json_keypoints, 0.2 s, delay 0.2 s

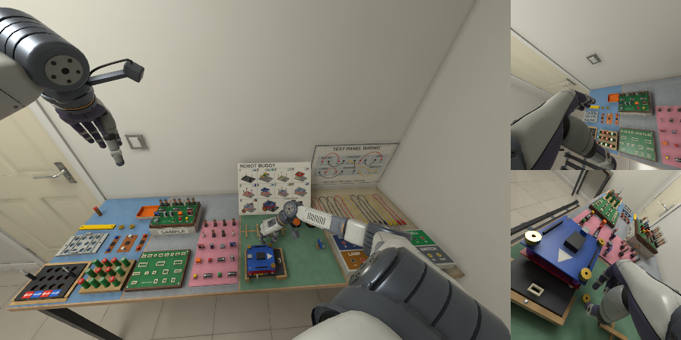R 458 -386 43, 0 0 -100, 55 84 0, 14, tips 15 26 124, 15 68 126, 6 44 74, -10 40 66, -22 40 59. L 613 -8 589, 0 0 -100, -100 0 0, 96, tips 15 12 123, 21 -106 124, 4 -106 125, -13 -107 122, -28 -104 102. Base. Camera 120 -53 787, 65 -50 -57, -61 -80 0
{"right": {"points": [457.7, -385.8, 163.1, 448.6, -400.1, 43.1, 467.4, -371.3, 43.1], "thumb": [15.1, 26.2, 124.2], "index": [15.5, 67.5, 125.7], "middle": [6.4, 43.7, 74.0], "ring": [-9.9, 40.3, 65.8], "little": [-21.8, 39.6, 59.1]}, "left": {"points": [613.5, -7.5, 709.2, 555.4, -7.6, 589.2, 671.4, -7.5, 589.1], "thumb": [15.1, 12.0, 123.1], "index": [21.1, -105.7, 124.2], "middle": [4.0, -106.2, 125.3], "ring": [-12.5, -106.9, 121.5], "little": [-28.1, -104.4, 102.2]}, "base": [0.0, 0.0, 0.000]}

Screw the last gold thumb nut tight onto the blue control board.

{"right": {"points": [457.6, -385.9, 157.0, 448.5, -400.2, 37.0, 467.3, -371.3, 37.0], "thumb": [15.1, 26.6, 124.2], "index": [15.2, 66.8, 125.6], "middle": [6.3, 43.1, 73.3], "ring": [-9.8, 40.3, 65.8], "little": [-21.7, 39.6, 59.3]}, "base": [0.1, 0.1, 0.000]}
